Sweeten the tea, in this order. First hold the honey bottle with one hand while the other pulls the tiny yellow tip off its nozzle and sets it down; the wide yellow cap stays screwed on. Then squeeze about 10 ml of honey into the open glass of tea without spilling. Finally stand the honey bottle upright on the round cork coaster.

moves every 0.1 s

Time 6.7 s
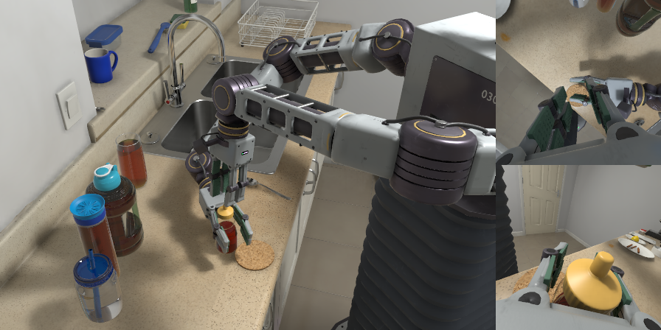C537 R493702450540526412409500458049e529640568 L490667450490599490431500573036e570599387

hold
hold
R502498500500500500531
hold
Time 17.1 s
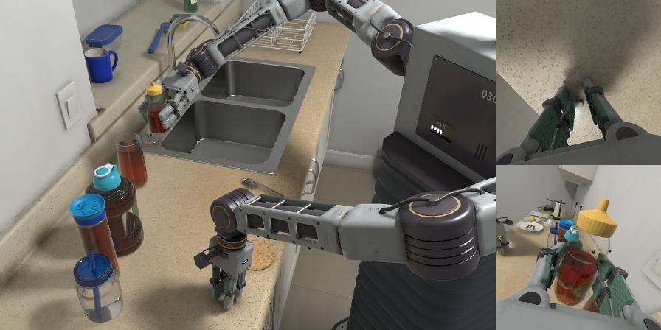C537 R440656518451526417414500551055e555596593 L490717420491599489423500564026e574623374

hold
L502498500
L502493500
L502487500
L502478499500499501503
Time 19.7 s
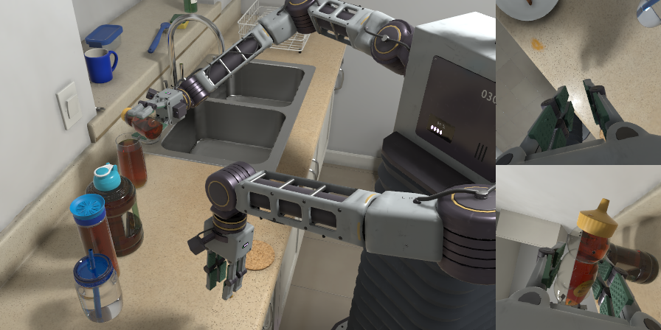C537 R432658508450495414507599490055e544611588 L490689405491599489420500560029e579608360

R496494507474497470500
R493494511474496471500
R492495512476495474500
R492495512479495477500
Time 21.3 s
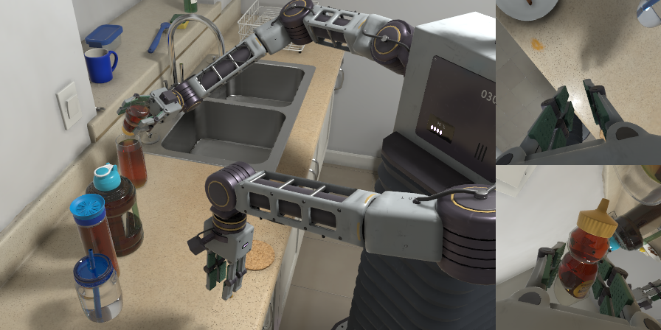C537 R426656516450480416564557448055e541618586 L490689405491599489420500560029e579608360

hold
hold
hold
hold
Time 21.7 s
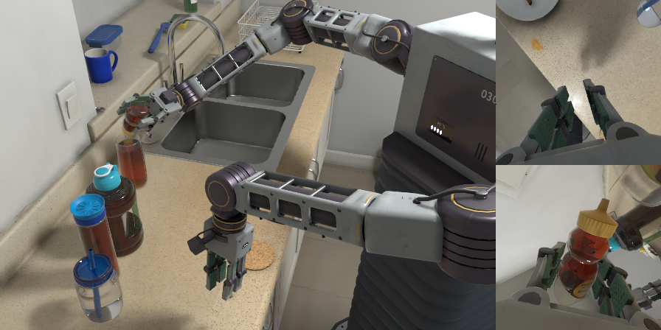C537 R426656516450480416564557448055e541618585 L490689405491599489420500560029e579608360

hold
hold
hold
hold
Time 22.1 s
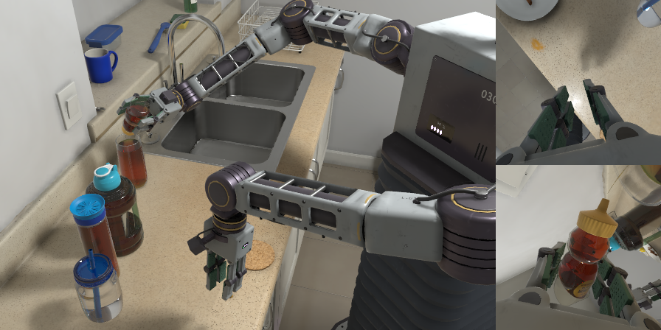C537 R426656516450480416564557448055e541618585 L490689405491599489420500560029e579608360

hold
hold
hold
hold
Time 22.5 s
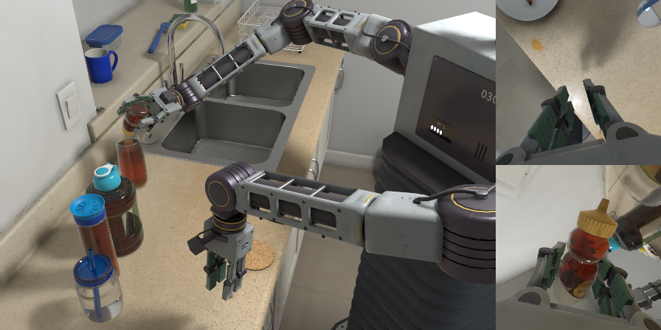C537 R426656516450480416564557448055e541618585 L490689405491599489420500560029e579608360

hold
hold
hold
hold
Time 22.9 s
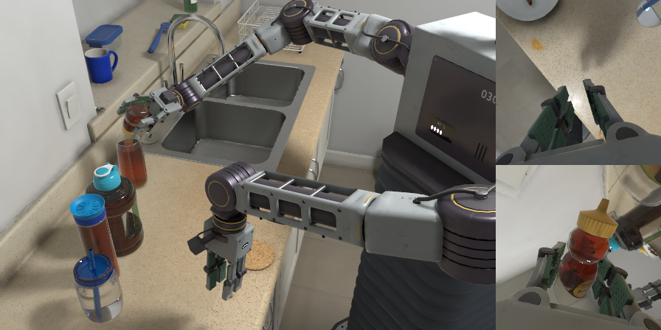C537 R426656516450480416564557448055e541618585 L490689405491599489420500560029e579608360

hold
hold
hold
hold
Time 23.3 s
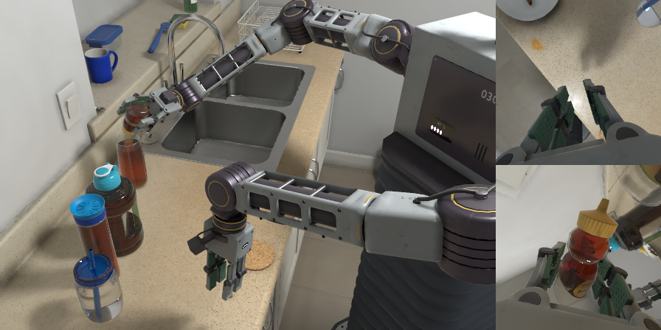C537 R426656516450480416564557448055e541618585 L490689405491599489420500560029e579608360

hold
hold
hold
hold
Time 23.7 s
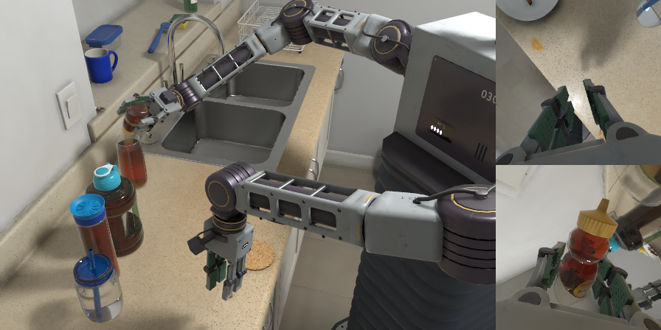C537 R426656516450480416564557448055e541618585 L490689405491599489420500560029e579608360

hold
hold
hold
hold
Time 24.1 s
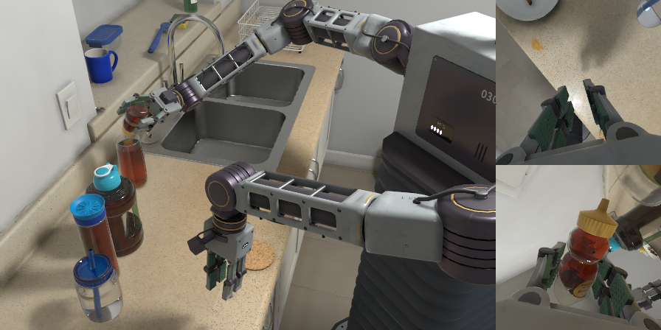C537 R426656516450480416564557448055e541618585 L490689405491599489420500560029e579608360

hold
hold
hold
hold
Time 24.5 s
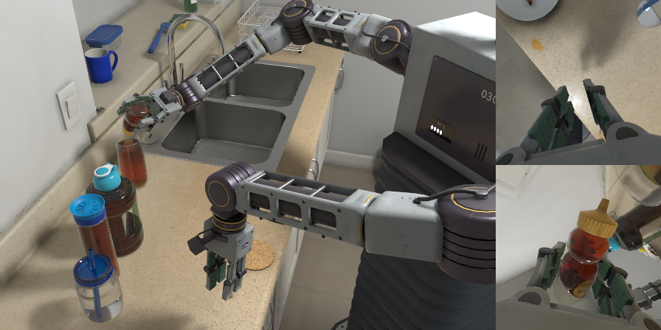C537 R426656516450480416564557448055e541618585 L490689405491599489420500560029e579608360

hold
hold
hold
hold
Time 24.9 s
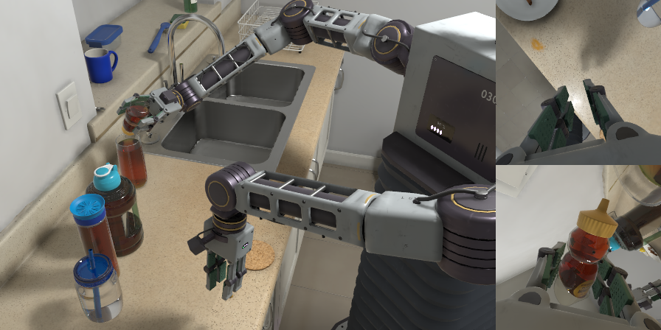C537 R426656516450480416564557448055e541618585 L490689405491599489420500560029e579608360

hold
hold
hold
hold
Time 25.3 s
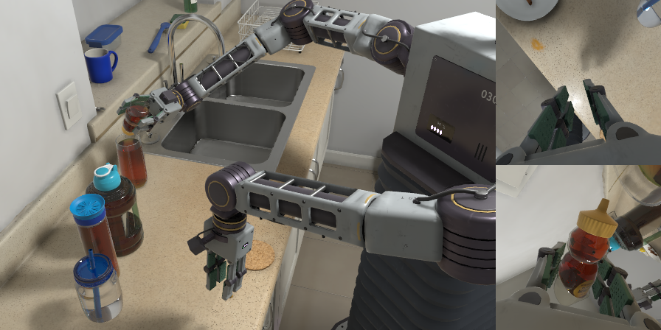C537 R426656516450480416564557448055e541618585 L490689405491599489420500560029e579608360

hold
hold
hold
hold
